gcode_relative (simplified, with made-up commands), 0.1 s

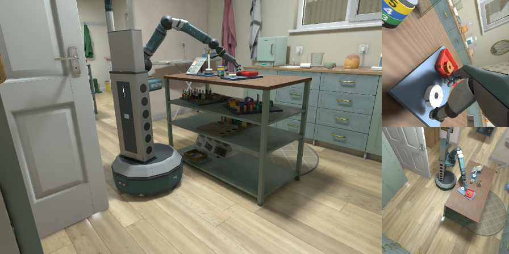R 365 -572 874, -22 -34 -91, 84 -54 0, 73, tips 15 3 125, 21 91 126, 4 91 126. Base. Camera -1295 -1372 1050, 77 55 -30, 57 -82 -4

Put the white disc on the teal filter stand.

G91 G1 X0.4 Y0.1 Z-6.9 A0.0 B0.0 C0.0 S64.8
